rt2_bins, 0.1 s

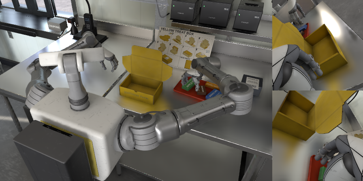R 724 -254 124, 10 -5 -99, 40 92 0, 73, tips 11 6 134, 25 96 136, 6 96 135, -11 96 131. L 660 268 147, 9 1 -100, -17 98 0, 37, tips 14 -24 134, 25 -77 135, 7 -78 135, -11 -78 131. Base. Camera -410 -446 973, 70 34 -62, 43 -90 -1

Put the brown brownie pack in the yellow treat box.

0 129 121 123 128 128 138 75 128 128 128 128 128 128 128 128 128 128 128 128 128 128 128 128 128 128 164 128 128 128 128 128 128 128 128 128 128 128 128 128 128 128
